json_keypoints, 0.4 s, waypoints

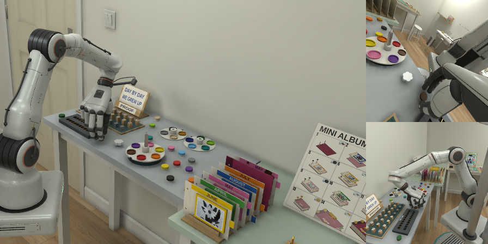R 326 337 830, 0 -1 -100, -42 -91 1, 35, tips 21 39 177, 34 95 179, 9 95 178, -14 58 94, -30 56 85. Base. Camera 333 -1245 1595, 19 90 -40, 98 -17 8
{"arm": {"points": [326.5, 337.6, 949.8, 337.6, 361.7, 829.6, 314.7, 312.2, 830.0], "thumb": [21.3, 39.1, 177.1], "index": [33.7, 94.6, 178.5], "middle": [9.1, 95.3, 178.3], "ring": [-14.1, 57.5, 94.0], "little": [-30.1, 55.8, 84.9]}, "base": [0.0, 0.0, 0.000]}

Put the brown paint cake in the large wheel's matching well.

{"arm": {"points": [326.6, 337.3, 944.1, 331.9, 349.1, 824.0, 320.7, 324.7, 824.1], "thumb": [21.7, 47.4, 177.1], "index": [33.7, 83.3, 178.6], "middle": [9.1, 85.4, 178.3], "ring": [-14.1, 57.5, 94.1], "little": [-30.6, 55.7, 84.3]}, "base": [-0.3, 0.2, 0.000]}
